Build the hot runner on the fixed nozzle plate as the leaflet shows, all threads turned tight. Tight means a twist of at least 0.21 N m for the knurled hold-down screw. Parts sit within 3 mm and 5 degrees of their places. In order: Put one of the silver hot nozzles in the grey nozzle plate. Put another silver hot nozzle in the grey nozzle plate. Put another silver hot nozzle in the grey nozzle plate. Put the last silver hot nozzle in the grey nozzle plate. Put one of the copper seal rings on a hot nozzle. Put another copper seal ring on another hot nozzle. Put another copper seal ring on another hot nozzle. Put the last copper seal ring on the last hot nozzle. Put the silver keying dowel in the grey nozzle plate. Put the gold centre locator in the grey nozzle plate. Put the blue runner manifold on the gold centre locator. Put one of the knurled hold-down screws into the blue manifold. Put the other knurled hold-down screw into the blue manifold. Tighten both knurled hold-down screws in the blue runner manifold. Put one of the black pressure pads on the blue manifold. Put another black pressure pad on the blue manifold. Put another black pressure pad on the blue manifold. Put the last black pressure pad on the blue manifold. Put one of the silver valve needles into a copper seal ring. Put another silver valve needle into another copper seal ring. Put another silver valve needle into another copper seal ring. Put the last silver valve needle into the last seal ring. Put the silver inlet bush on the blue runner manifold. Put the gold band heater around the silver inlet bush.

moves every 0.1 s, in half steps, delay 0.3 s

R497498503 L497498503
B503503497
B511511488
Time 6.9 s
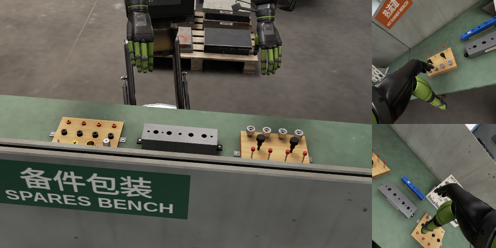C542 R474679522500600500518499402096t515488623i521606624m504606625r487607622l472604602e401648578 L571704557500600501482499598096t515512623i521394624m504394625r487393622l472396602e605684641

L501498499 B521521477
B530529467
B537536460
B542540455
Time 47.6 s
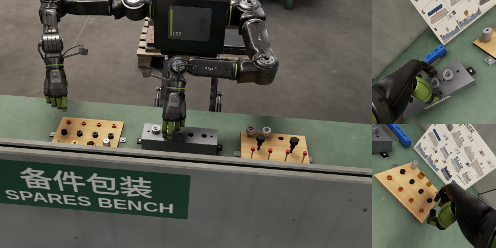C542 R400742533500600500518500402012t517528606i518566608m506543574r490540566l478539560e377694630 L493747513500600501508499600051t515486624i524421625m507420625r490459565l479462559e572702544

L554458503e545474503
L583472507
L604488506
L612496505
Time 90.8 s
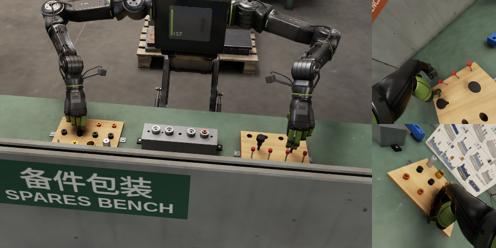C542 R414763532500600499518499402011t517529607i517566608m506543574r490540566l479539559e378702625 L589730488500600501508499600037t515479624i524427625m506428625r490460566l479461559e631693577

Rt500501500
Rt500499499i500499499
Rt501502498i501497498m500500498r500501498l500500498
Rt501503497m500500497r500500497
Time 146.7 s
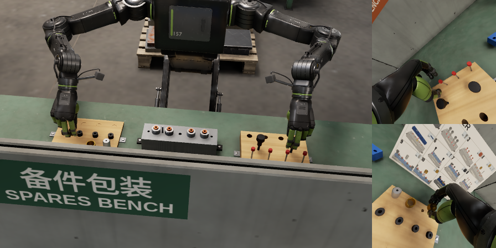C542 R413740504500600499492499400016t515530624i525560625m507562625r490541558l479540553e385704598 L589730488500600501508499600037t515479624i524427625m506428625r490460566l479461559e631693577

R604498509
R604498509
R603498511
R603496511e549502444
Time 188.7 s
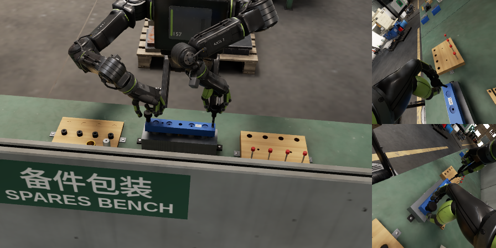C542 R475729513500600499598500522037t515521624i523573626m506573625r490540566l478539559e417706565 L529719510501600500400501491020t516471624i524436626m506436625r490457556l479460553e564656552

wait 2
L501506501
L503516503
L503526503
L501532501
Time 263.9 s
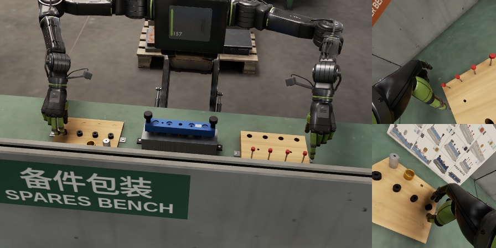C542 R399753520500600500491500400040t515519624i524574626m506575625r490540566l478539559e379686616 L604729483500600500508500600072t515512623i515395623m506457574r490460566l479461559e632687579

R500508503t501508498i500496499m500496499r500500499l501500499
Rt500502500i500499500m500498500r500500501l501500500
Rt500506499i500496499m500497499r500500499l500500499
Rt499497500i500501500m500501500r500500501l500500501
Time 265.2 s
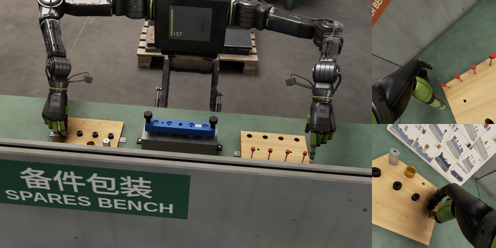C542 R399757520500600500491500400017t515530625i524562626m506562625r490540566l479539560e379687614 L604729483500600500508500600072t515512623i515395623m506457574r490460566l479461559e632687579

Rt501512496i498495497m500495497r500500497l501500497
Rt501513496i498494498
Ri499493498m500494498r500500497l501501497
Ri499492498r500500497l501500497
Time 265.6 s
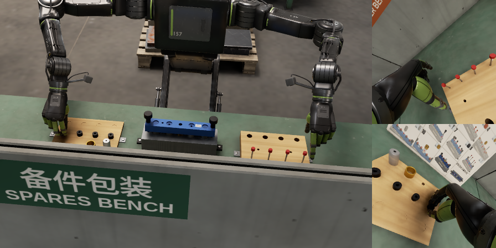C542 R399757520500600500491500400014t515531625i524560626m506560626r490540566l479539560e379687614 L604729483500600500508500600072t515512623i515395623m506457574r490460566l479461559e632687579

hold
Rr500500497l500500498
hold
Rr500501497l500500498
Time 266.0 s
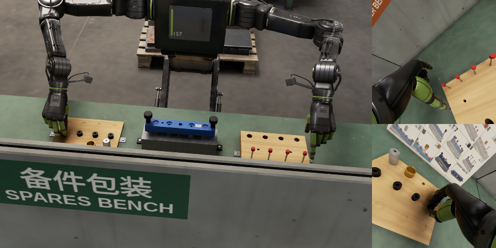C542 R399757520500600500491500400013t515533624i524560626m507560625r490540563l479540556e379687614 L604729483500600500508500600072t515512623i515395623m506457574r490460566l479461559e632687579

hold
Rr500501498l500501498 Lt501496501i500503501
R501490501 Lt501483501i500519502
R501476501 Lt500483501
R501454501r500501499l500501499 Lt500486501i500515501
R500434503 Lt500487500i500512500
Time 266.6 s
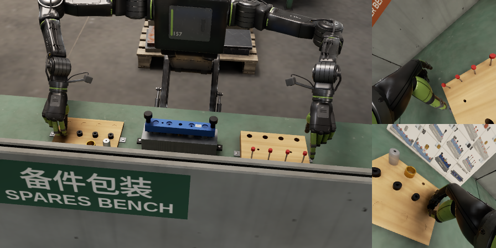C542 R399757520500600500491500400013t515532624i524560626m507560626r490541558l479540552e379687614 L604729483500600500508500600071t515512623i515395623m506457574r490460566l479461559e632687579

R500424500 Lt500486500i500512500
R500422500r499501499l500501500 Lt500487500i500512500
R501422501 Lt500494500i500505500
R501422501 Lt500502500
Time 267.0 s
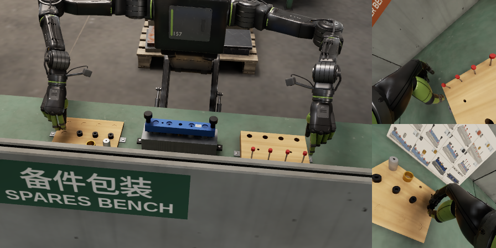C542 R399751520500600500491500400013t515532624i524559626m507560626r490542557l478541551e379686617 L604729483500600500508500600044t515495624i515414625m506457574r490460566l479461559e632687579

R516426500 Lt500498500i500503500
R540432497 Lt500497500
R570454494 Lt500495500
R595478493 Lt501488498i501512498m500500499r500500499l500500499
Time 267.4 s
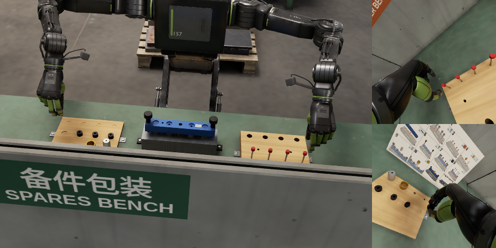C542 R399734520500600499491499400013t515532624i524559626m507560626r490543556l478542551e379684618 L604729483500600500508500600025t515482625i515426625m506457574r490460566l479461559e632687579

R607494494e519470452 Lt500498500i499500500m501500500l501500500
R608498493e525464446 Lm500500501r499500500
R608498493e532466437 Lr500500501l500500501
R608498493e538464434 Li500498500
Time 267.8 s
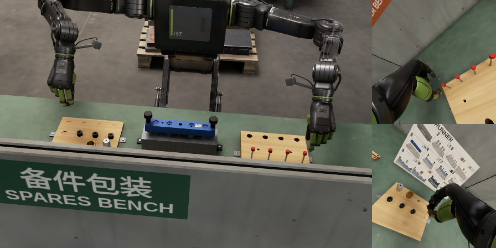C542 R413722519500600500491500400013t515532624i524559626m507560626r489543556l478542551e381679612 L604729483500600500508500600019t515478624i516430625m506457574r490460566l479461559e632687579

R608498493
R608498493
R608498493
R608498493
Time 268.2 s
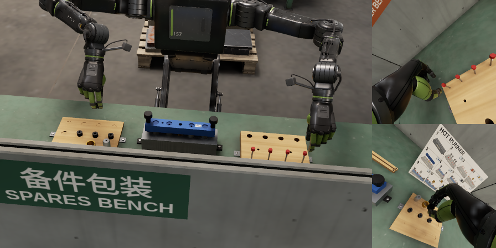C542 R437722517499600500491500400013t515532624i524559626m507560626r489543556l478542551e388671599 L604729483500600500508500600020t515478625i515428625m506457574r490460566l479461560e632687579

R607498494499500501500e574472432
R608498493e582472436
R607496491e586478440
R605498492e587486444
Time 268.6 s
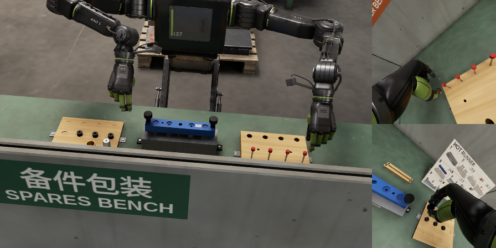C542 R461722515499600500491500400013t515532624i524559626m507560626r489543556l478542551e400666583 L604729483500600500508500600020t515478625i515429625m506457575r490460566l478461560e632687579

R607498494e594490449
R607498494e596496455
R607498494e599500461
R605498492t502512496m499494497e600502468
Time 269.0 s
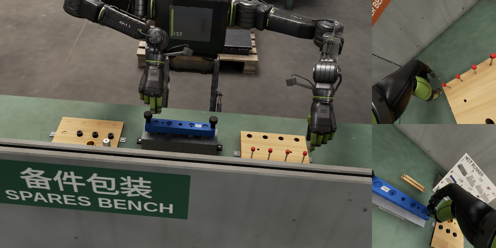C542 R485722512499600499491499400013t515532624i524559626m507560626r489543556l478542551e419660570 L604729483500600500508500600020t515478625i515428625m506457575r490460566l478461560e632687579

R598504493e595508475
R584512495e586514480
R554528498
R518542500
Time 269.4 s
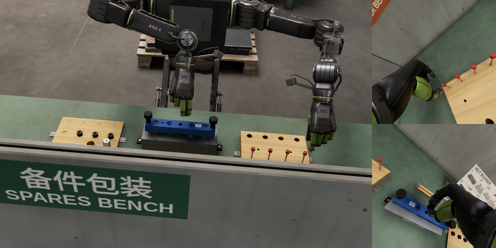C542 R509722510499600500491499400012t515532624i524559626m507560626r489543556l478542551e440660561 L604729483500600500508500600020t515478625i515428625m506457575r490460566l478461560e632687579

R499540501
R497526503 L496496501
R498512504
R500502503
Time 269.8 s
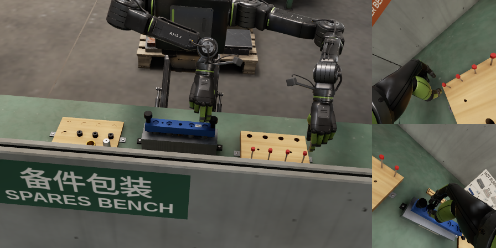C542 R522729509499600500491500400012t516532624i524559626m506559625r489543556l478542551e452664558 L604729483500600500508500600020t515478625i515428625m506457575r490460566l478461560e632687579

hold
hold
hold
hold
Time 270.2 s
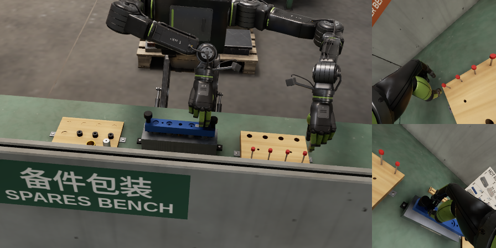C542 R522732509499600499491499400012t516532624i524559626m506559625r489543556l478542551e453666557 L604729483500600500509500600020t515478625i515428625m506457575r490460566l478461560e632687579

R497498503
R496498504 L496496504
hold
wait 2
Rt501512497m500495498l501499501
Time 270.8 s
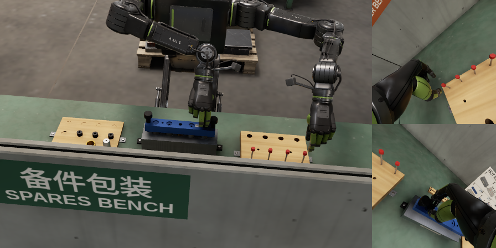C542 R522733510499600499491499400012t516532624i524559626m506559625r489543556l478542551e452666557 L603729483500600500509500600020t515478625i515428625m506457575r490460566l478461560e632687579

hold
hold
Rl501499501
hold
hold
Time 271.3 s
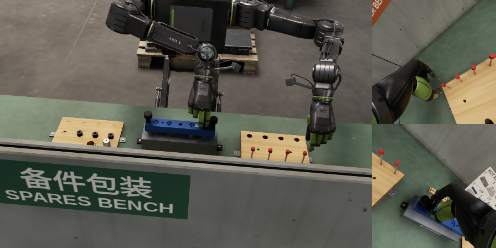C542 R522733510499600499491499400012t516532624i524559626m506559625r489543556l478541552e452666557 L604729483500600500508500600020t515478625i515428625m506457575r490460566l478461560e632687579

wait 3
R501502501
R507506502500500497500
R505508503
R500504503
R497502503
R499500501
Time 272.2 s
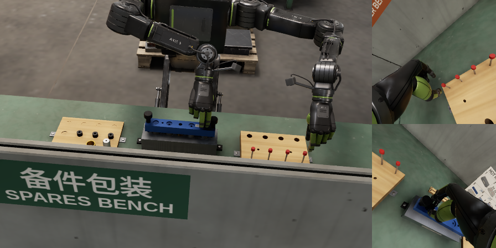C542 R523734510500600499491499400012t516532624i524559626m506559625r489543556l479540552e453667557 L604729483500600500508500600020t515478625i515428625m506457575r490460566l478461560e632687579

R499502501
R499504501
R497502503
hold
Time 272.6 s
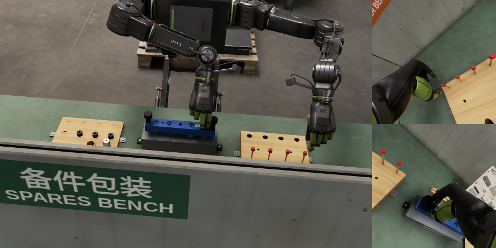C542 R523735510500600499491499400012t516532624i524559626m506559625r489543556l479540552e453667557 L604729483500600500508500600020t515478625i515428625m506457575r490460566l478461560e632687579

hold
Rt501506499i499496499m500497499l500499501
Rt500501500i500500501m500499500l500500501
Rt500498500i500502500m500502500l500501500
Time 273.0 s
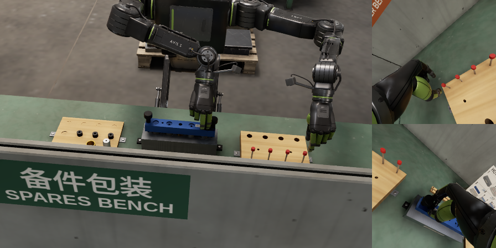C542 R523735510500600499491500400012t516532624i524559626m506559625r489543556l479540552e453668556 L604729483500600500508500600020t515478625i515428625m506457575r490460566l478461560e632687579

Rt500496500i500504500m500504500l500501500
Rt500493499i500509499m500508499r500499502l501500501
Ri500509499m500507500r501497503l500500502
Rt500498500i500506499r500498506l501498503
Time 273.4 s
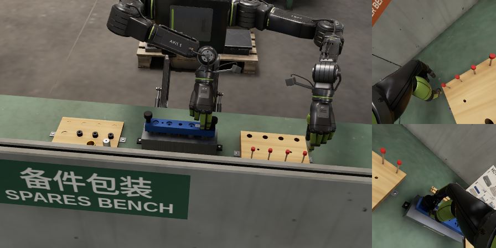C542 R523735510500600499491499400015t516530625i524560627m506560626r489543556l478540553e453668556 L604729483500600500508500600020t515478625i515428625m506457575r490460566l478461560e632687579

Ri500501500r500499504l501498503
Rr500500503l501498503
Ri500498500r500500502l501499503
Rr500500502
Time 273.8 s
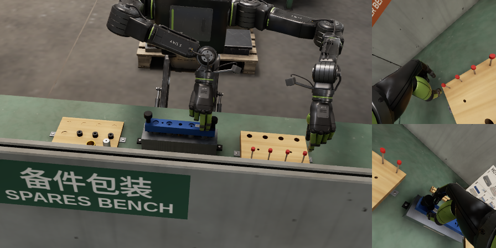C542 R523735510500600499491499400029t515524624i524568625m506567625r490541558l478541554e453668556 L603729483500600500508500600020t515478625i515428625m506457575r490460566l478461560e632687579

Rr500500502
R499490501r500500502l500501501
R499478501r500500502
R497460503r500500502l500501501e499478508
R497440503e498468513
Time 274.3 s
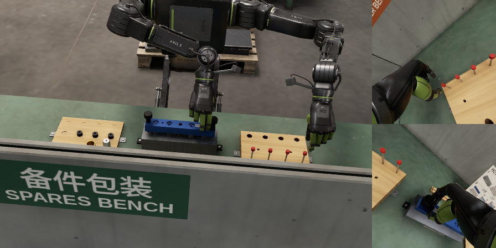C542 R523735510500600499491500400027t516525625i524568625m506568625r490540564l479538558e453668556 L604729483500600500508500600020t515478625i515428625m506457575r490460566l478461560e632687579

R477440504e479470513
R442458506e447478515
R412478509e421486519
R395490510e409494524
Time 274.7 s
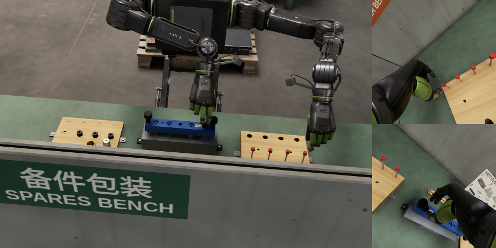C542 R523726510500600499491499400027t516525625i524567625m506568625r490540566l479539559e452663558 L604729483500600500508500600020t515478625i515428625m506457575r490460566l478461560e632687579

R393496512e406498530
R393498512
R393498512
R393498512
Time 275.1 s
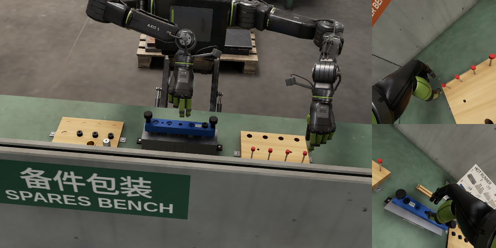C542 R503722511500600499491499400027t516525625i524567625m506568625r490540566l479539559e436660563 L603729483500600500509500600020t515478625i515428625m506457575r490460566l478461560e632687579

R393498512e417510552
R392498510e424510556
R395498510e427518559
R395498510e431524561
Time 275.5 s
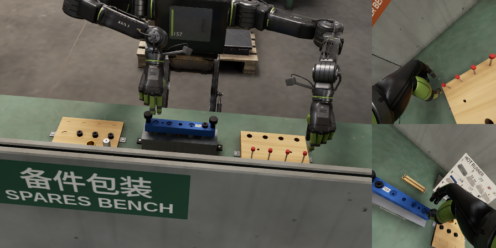C542 R480721513500600499491499400027t516525625i524567625m506568625r490540566l479539559e415662571 L604729483500600500508500600020t515478625i515428625m506457575r490460566l478461560e632687579

R392498510e437526564
R392498510e442528567
R393500512e449530566 L499498501
R393498512e456530565
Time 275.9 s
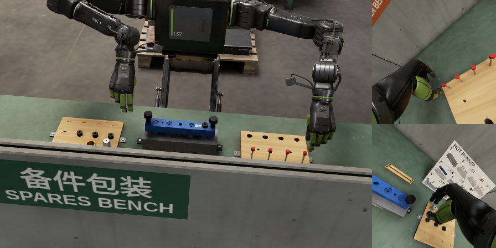C542 R457721515500600499491499400027t516525625i524567625m506568625r490540566l479539559e399665585 L603729483500600500508500600020t515478625i515428625m506457575r490460566l478461560e632687579

R395496510e462530563
R395498510e469530559
R404510510e477526550
R424530508
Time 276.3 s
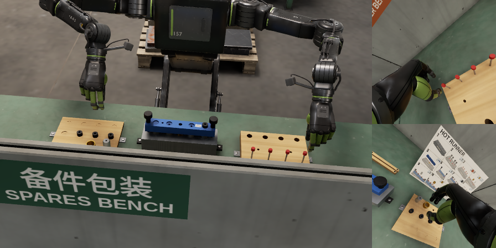C542 R433721517500600499491499400027t516525625i524567625m506568625r490540566l479539559e387672600 L603729483500600500508500600020t515478625i515428625m506457575r490460566l478461560e632687579

R451544506
R480552504500498503500
R497554503
R501554501500500500500
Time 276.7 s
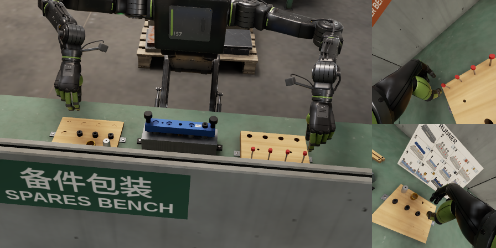C542 R414726519500600499491499400027t516525625i524567625m506568625r490540566l479539559e381678611 L603729483500600500508500600020t515478625i515428625m506457575r490460566l478461560e632687579

R500554503
R500556503
R500554503
R500552503
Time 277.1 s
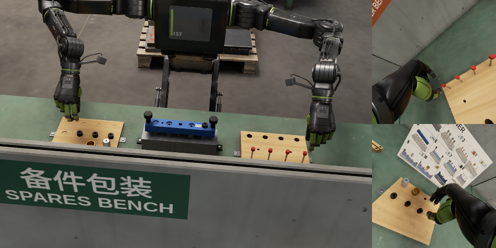C542 R413738518499600500492500400027t516525625i524567625m506568625r490540566l479539559e380682612 L603729483500600500508500600020t515478625i515428625m506457575r490460566l478461560e632687579

R501542501
R501528501
R500514503e502496496
hold
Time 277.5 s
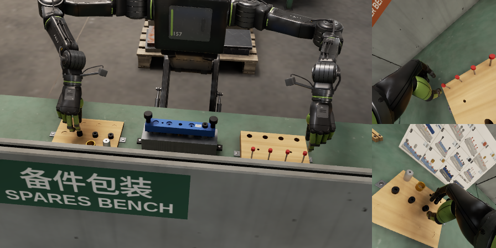C542 R413750519499600500492500400027t516525625i524567625m506568625r490540566l479539559e380685611 L603729483500600500508500600020t515478625i515428625m506457575r490460566l478461560e632687579

hold
hold
hold
hold
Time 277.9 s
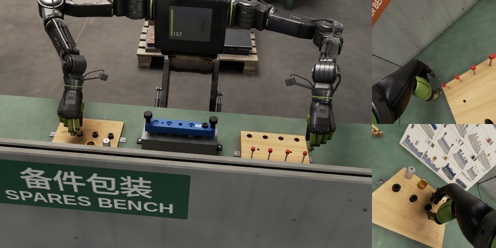C542 R413753519500600499492499400027t516525625i524567625m506568625r490540566l479539559e381686610 L603729483500600500508500600020t515478625i515428625m506457575r490460566l478461560e632687579

R500498500
hold
R501498501
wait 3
R501506501
R501514501
R501518501
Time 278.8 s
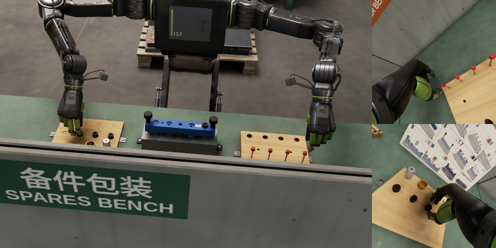C542 R413753519500600499492499400027t516525625i524567625m506568625r490540566l479539559e381686609 L603729483500600500508500600020t515478625i515428625m506457575r490460566l478461560e632687579

R500516503
R500508503
hold
hold
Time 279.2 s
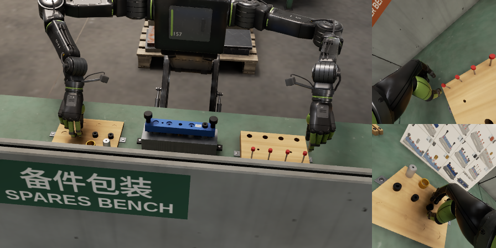C542 R413756519499600500492500400027t516525625i524567625m506568625r490540566l479539559e381686609 L603729483500600500508500600020t515478625i515428625m506457575r490460566l478461560e632687579

Rt499506500i500496500m500495500
hold
Rt500506500i500496500m500495500
Rt500506500i500496500m500495500
Rt500505500i500496500m500495500
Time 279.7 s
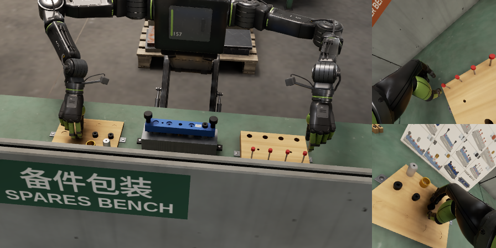C542 R413757519500600499492499400027t516526625i524567625m506568625r490540566l479539559e381687609 L603729483500600500508500600020t515478625i515428625m506457575r490460566l478461560e632687579

Rt500501500i500495500m500498500
Rt500504499i499499500
Rt501509497i499498499m500497498r500500499l500500499
Rt501513496i499497499m500495498r500500497l501500497
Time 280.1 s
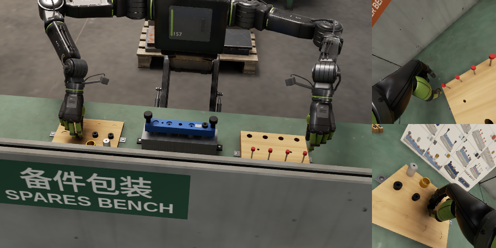C542 R413757519500600499492499400015t515532625i524562625m506562626r490540566l479539559e381687609 L603729483500600500508500600020t515478625i515428625m506457575r490460566l478461560e632687579

Rt501510497m500496498
Rr500500497
Ri499495498m500495498r500500497l501500498
Rl500500498
